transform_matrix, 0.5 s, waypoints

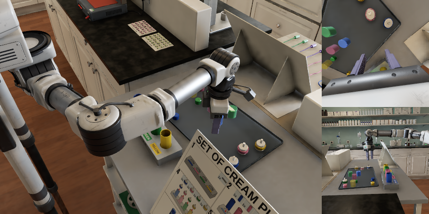R 673 -296 993, -1 1 -100, -53 -85 0, 54. Base. Camera 227 -790 1654, 34 66 -67, 87 -49 -3
matrix: 0.846 -0.533 -0.013 0.673 -0.533 -0.846 0.010 -0.296 -0.016 -0.001 -1.000 0.993; gripper: 0.054
base: 0.000 0.000 0.000

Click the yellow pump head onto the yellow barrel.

matrix: 0.830 -0.558 -0.010 0.778 -0.558 -0.830 0.004 -0.354 -0.010 0.003 -1.000 0.978
